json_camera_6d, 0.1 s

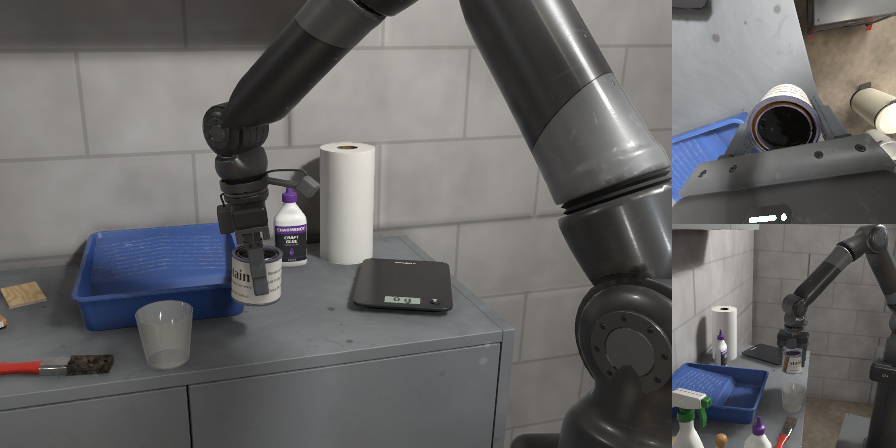R -114 77 951, 11 94 32, 17 30 -94, 73. Camera 472, 0 -95 -30
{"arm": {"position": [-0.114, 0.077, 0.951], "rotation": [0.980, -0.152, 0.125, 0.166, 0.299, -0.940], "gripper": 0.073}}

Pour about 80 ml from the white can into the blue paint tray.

{"arm": {"position": [-0.154, 0.058, 0.972], "rotation": [0.980, -0.110, 0.166, 0.192, 0.299, -0.935], "gripper": 0.067}}
